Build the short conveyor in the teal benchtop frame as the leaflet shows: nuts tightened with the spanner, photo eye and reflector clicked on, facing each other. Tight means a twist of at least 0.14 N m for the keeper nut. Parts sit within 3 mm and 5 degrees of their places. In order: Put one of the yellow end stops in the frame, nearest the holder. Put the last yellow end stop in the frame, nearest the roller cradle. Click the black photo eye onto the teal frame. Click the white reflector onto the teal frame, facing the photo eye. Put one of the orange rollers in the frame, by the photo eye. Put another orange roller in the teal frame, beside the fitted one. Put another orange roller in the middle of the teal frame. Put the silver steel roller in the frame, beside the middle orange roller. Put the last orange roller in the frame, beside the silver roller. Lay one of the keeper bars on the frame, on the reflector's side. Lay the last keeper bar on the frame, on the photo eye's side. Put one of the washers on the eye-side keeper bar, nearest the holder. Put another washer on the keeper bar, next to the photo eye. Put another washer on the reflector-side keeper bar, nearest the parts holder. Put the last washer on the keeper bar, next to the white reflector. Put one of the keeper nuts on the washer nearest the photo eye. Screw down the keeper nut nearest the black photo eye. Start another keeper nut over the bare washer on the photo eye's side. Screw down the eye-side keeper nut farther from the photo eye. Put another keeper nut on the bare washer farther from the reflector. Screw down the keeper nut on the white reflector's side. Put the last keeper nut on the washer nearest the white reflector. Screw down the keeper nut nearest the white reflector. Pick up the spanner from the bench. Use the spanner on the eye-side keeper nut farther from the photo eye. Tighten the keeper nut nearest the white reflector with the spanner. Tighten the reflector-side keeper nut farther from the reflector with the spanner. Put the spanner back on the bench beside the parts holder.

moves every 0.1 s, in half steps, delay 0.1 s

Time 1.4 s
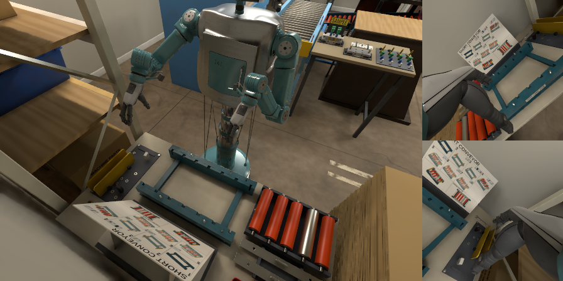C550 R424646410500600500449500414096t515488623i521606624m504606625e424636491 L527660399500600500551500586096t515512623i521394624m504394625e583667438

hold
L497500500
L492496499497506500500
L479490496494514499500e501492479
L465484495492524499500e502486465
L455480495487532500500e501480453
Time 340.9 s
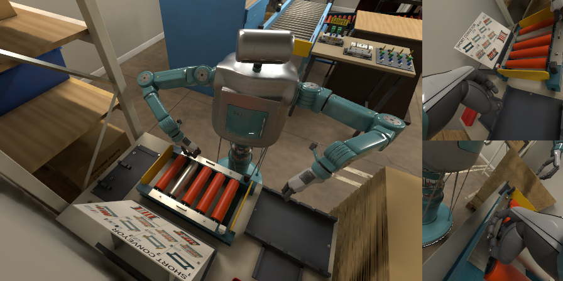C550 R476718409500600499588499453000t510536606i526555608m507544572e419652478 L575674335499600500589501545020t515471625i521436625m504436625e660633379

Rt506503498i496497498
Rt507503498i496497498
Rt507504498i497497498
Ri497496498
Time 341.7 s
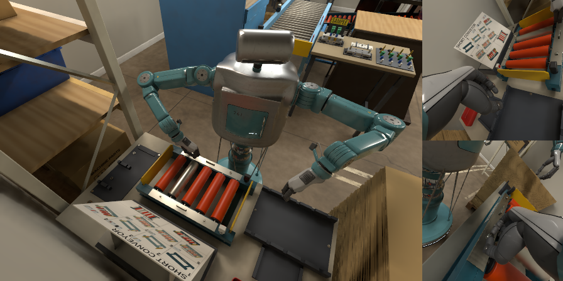C550 R475718408500600499588499453002t519533607i518557609m507544572e419652478 L575674335499600500589501545020t515471625i521436625m504436625e660633379

Rt498499500i502504500
Rt493500500i507501500
Rt489501500i510497500
Rt489502500i508496500
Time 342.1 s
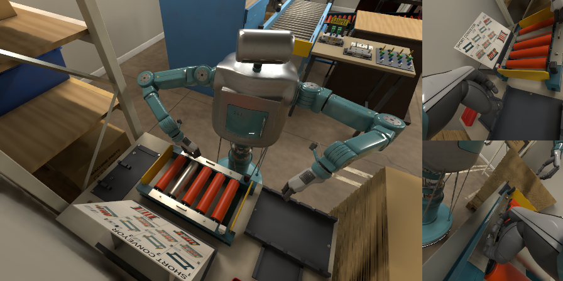C550 R476718409500600499588499453007t518532606i521562608m507544572e419652478 L575674335499600500589501545020t515471625i521436625m504436625e660633379

Rt494503500i503495500
Rt501505499i499494499
Rt504507499i496493498
Rt505506499
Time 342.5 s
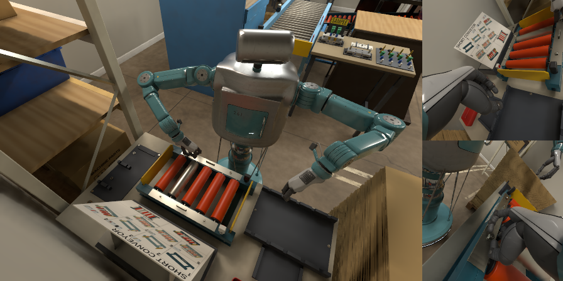C550 R476718409500600499588499453001t508535606i528556608m507544572e419652478 L575674335499600500589501545020t515471625i521436625m504436625e660633379

hold
Rt505503498i497497498
Rt505503498
Rt506503498i496497498
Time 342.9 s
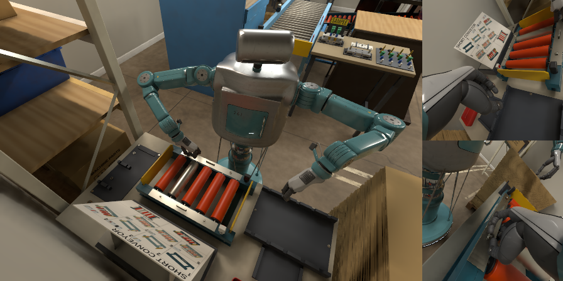C550 R476718409500600499588499453000t510536607i526555608m507544572e419652478 L575674335499600500589501545020t515471625i521436625m504436625e660633379

Rt507503498i496497498
Rt507504498i496497498
Ri497496498
Rt505505498i498496498
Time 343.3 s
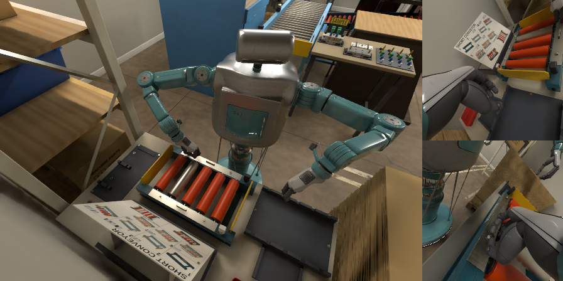C550 R475718408500600499588499453001t516534607i521557609m507544572e419652478 L575674335499600500589501545020t515471625i521436625m504436625e660633379

Rt503500499i498500499
Rt503499499i499503500
Rt502498499i499505500
Rt500498499i500504500
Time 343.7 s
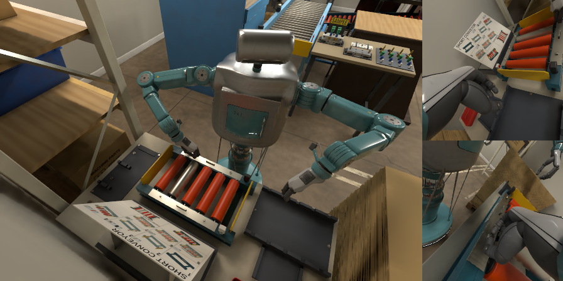C550 R475718408500600499588499453003t519533607i518558609m507544572e419652478 L575674335499600500589501545020t515471625i521436625m504436625e660633379

Rt495499499i505502499
Rt490501500i509499500
Rt489502500i510496500
Rt492503500i505496500
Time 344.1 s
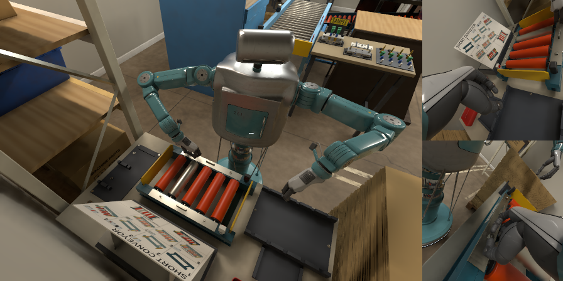C550 R476718409500600499588499453006t515532606i523562608m507544572e419652478 L575674335499600500589501545020t515471625i521436625m504436625e660633379

Rt498505500i500494499
Rt503507499i497493498
Rt505507499i496493498
Rt505504499
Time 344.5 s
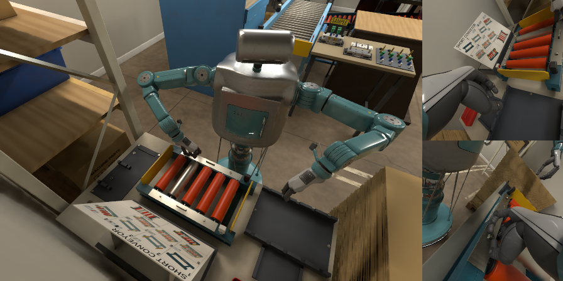C550 R476718409500600499588499453000t509536606i527555608m507544572e419652478 L575674335499600500589501545020t515471625i521436625m504436625e660633379

hold
Rt505503498i497497498
Rt506503498i496497498
Rt507503498i496498498
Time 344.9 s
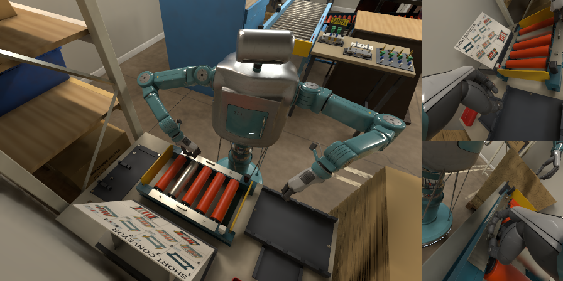C550 R476718409500600499588499453000t511536607i525555608m507544572e419652478 L575674335499600500589501545020t515471625i521436625m504436625e660633379

Rt507503498i496497498
Rt506504498i496497498
Rt505504498
Rt504505498
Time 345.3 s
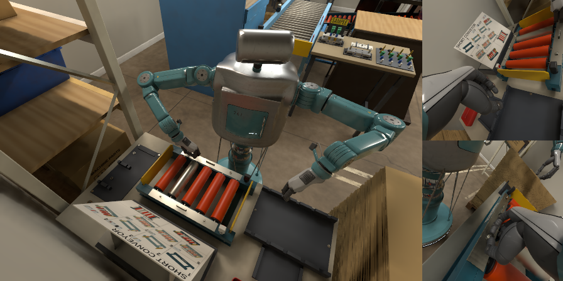C550 R475718408500600499588499453001t517534607i520557609m507544572e419652478 L575674335499600500589501545020t515471625i521436625m504436625e660633379

Rt503499499i500502500
Rt503498499i500505500
Rt501498499
Rt497499500i503503500
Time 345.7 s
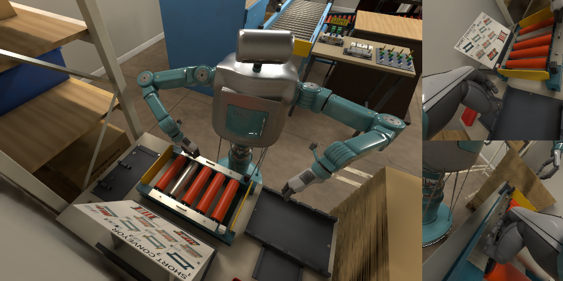C550 R475718409500600499588499453004t520533606i518559609m507544572e419652478 L575674335499600500589501545020t515471625i521436625m504436625e660633379

Rt492500500i507500500
Rt489502500i510497499
Rt490503500i507496500
Rt495504500i502495499
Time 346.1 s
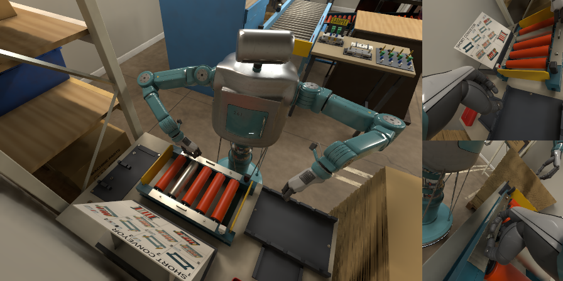C550 R476718409500600499588499453006t513532606i525561609m507544572e419652478 L575674335499600500589501545020t515471625i521436625m504436625e660633379

Rt501506499i498494499
Rt504507499i496493498
Rt505505499
hold
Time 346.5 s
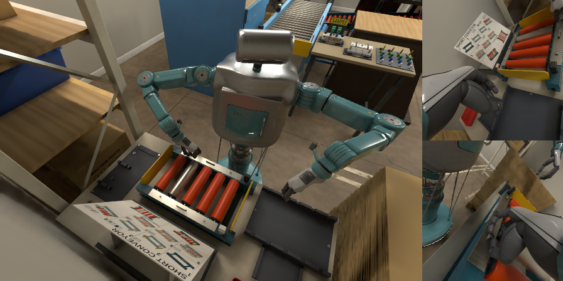C550 R476718409500600499588499453000t509537606i527555608m507544572e419652478 L575674335499600500589501545020t515471625i521436625m504436625e660633379

Rt505503498i497497498
Rt506502498i496497498
Rt506502498
Rt507503498i496497498
